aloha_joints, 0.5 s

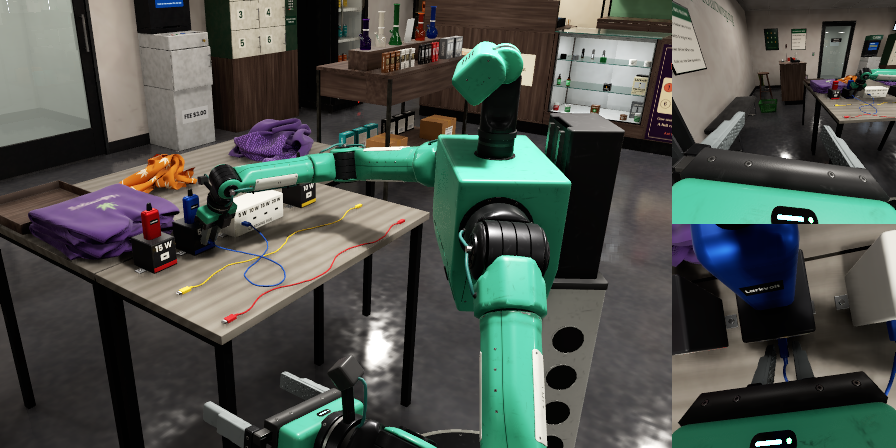R joints 72 45 -73 81 -127 84 70, 743 -379 50, 33 -25 -91, -58 -82 2, 24. L joints 4 47 57 97 111 -88 125, 451 621 301, 78 -62 -7, -62 -76 -21, 110. Torso joints 560. Base. Camera 340 1202 772, 2 -92 -39, -100 -3 1
[0.070, 0.822, 0.992, 1.688, 1.945, -1.529, 2.176, 1.00, 1.252, 0.783, -1.269, 1.416, -2.212, 1.467, 1.222, 0.22, 0.560, 0.000, 0.000, 0.000]

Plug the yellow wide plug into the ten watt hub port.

[0.070, 0.822, 0.992, 1.688, 1.946, -1.529, 2.176, 1.00, 1.272, 0.805, -1.257, 1.470, -2.185, 1.498, 1.194, 0.35, 0.560, 0.000, 0.000, 0.000]
